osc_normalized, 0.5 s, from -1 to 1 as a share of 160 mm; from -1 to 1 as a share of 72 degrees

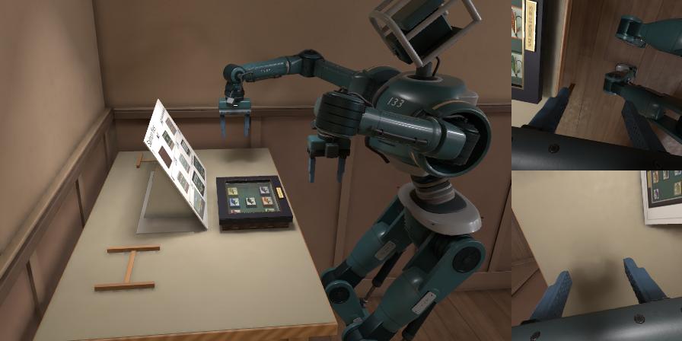R 500 -381 133, 0 0 -100, 100 -1 0, 70. L 272 3 123, 1 0 -100, -100 1 -1, 70. Base. Camera 619 1137 648, -12 -91 -40, -99 12 2

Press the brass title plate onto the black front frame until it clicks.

[0.000, 0.000, 0.000, 0.000, 0.000, 0.000, -0.27, -0.165, 0.093, 0.050, -0.004, -0.005, 0.000, -0.27, 0.000, 0.000, 0.000]
